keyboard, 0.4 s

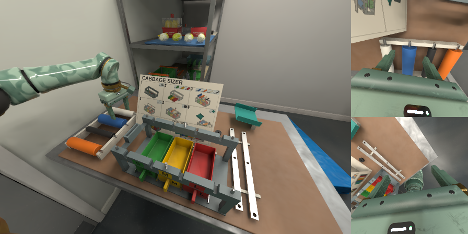R 421 147 137, 0 100 0, 67 0 -74, 110. L -263 333 449, -6 100 3, -46 0 -89, 74. Base. Head 18 39. Camera 460, 0 63 78, 100 0 0

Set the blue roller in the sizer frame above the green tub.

L> a17 f17 w8 k1 q8 l3
